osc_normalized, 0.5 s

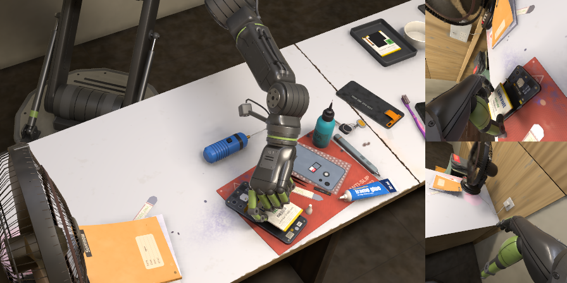R 425 28 303, 0 0 -100, 100 0 0, 96, tips 15 -12 123, 21 106 124, 4 106 125, -13 107 122, -28 104 102. L 579 651 31, 17 40 -90, -91 41 0, 37, tips 13 -11 112, 15 -82 111, 6 -45 63, -10 -43 56, -22 -42 51. Camera 1325 641 1065, -65 -11 -76, -24 97 6

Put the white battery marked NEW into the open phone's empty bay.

[0.000, 0.000, 0.000, 0.000, 0.000, 0.000, -1.00, 0.000, 0.000, 0.000, 0.000, 0.000, 0.000, 0.000, 0.000, 0.000, 0.000, 0.000, 0.000, 0.000, 0.000, 0.000, 0.000, -0.029, -0.098, 0.080, -0.023, 0.013, 0.54, 0.000, 0.000, 0.000, 0.000, 0.000, 0.000, 0.000, 0.000, 0.000, 0.000, 0.000, 0.000, 0.000, 0.000, 0.000]
